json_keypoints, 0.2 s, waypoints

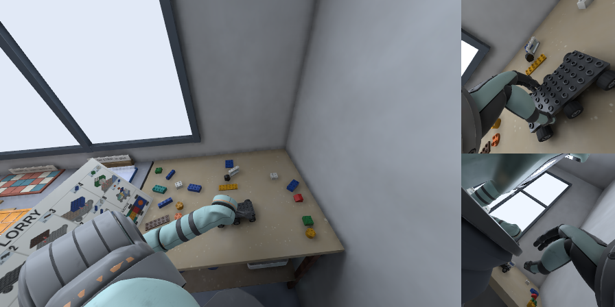R 197 -102 157, 29 82 -50, 17 47 87, 35, tips 13 16 104, 18 63 106, 4 64 105. L 340 317 34, 0 0 -100, -66 -75 -1, 58, tips 13 -3 105, 20 -74 106, 6 -74 105. Base. Head 40 35. Camera 102 57 623, 58 53 -63, 64 -77 -5
{"right": {"points": [162.8, -199.6, 216.6, 192.9, -114.7, 132.7, 202.1, -88.7, 180.3], "thumb": [12.6, 15.7, 104.4], "index": [17.7, 62.9, 105.6], "middle": [3.7, 63.6, 105.1]}, "left": {"points": [339.7, 316.1, 154.1, 314.1, 287.4, 33.9, 366.0, 345.8, 34.3], "thumb": [12.6, -3.2, 104.9], "index": [19.5, -73.9, 105.9], "middle": [5.6, -73.8, 105.1]}, "base": [0.0, 0.0, 0.000], "head": [0.698, 0.612]}

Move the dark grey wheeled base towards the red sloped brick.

{"right": {"points": [162.6, -200.1, 216.7, 192.6, -115.1, 132.8, 201.8, -89.2, 180.3], "thumb": [12.7, 15.4, 104.5], "index": [17.6, 63.1, 105.6]}, "left": {"points": [340.0, 316.6, 153.2, 318.6, 292.6, 33.0, 361.8, 341.4, 33.3], "thumb": [12.6, -2.2, 104.9], "index": [19.5, -74.9, 105.9], "middle": [5.6, -74.8, 105.1]}}
